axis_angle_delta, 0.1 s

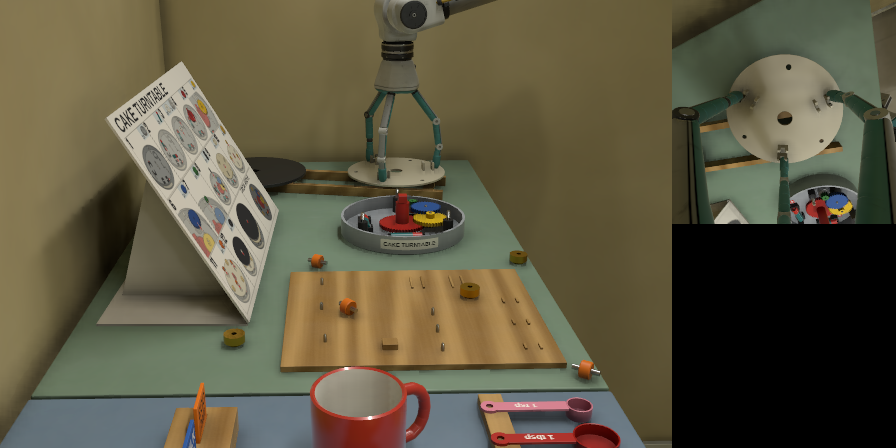R 248 -747 38, 0 0 -100, -27 96 0, 141, tips 0 -75 200, 67 39 200, -67 39 200. Base. Camera 910 558 459, -36 -87 -35, -92 38 -1

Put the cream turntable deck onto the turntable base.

position: 0.6 1.6 3.5; gripper: 12.6; thumb: 0.0 1.7 0.2; index: -2.3 -1.4 0.2; middle: 2.3 -1.4 0.2
base: 0.0 0.0 0.0
